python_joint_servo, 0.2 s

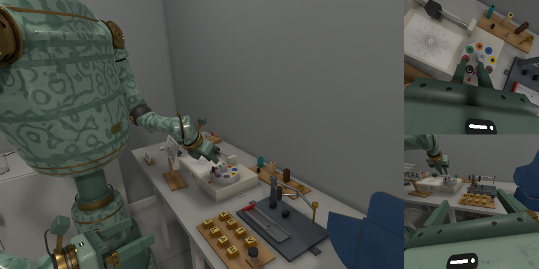R joints -28 25 6 91 147 -67 66, 298 -256 175, 65 76 -8, 75 -61 25, 110. L joints 11 6 -40 93 14 -121 -50, 404 175 134, 36 50 -79, 80 -59 0, 26. Torso joints 517. Base. Camera 543 -630 543, -19 92 -35, 98 18 -8
right.servo_j([-0.484, 0.430, 0.112, 1.591, 2.572, -1.167, 1.157])
right.gripper.move(0.110)
left.servo_j([0.196, 0.101, -0.698, 1.617, 0.239, -2.107, -0.868])
left.gripper.move(0.026)
torso.move(0.517)
base.move(0.000, 0.000, 0.000)

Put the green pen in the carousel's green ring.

right.servo_j([-0.483, 0.429, 0.111, 1.590, 2.572, -1.168, 1.156])
left.servo_j([0.155, 0.105, -0.610, 1.810, 0.298, -2.268, -0.924])
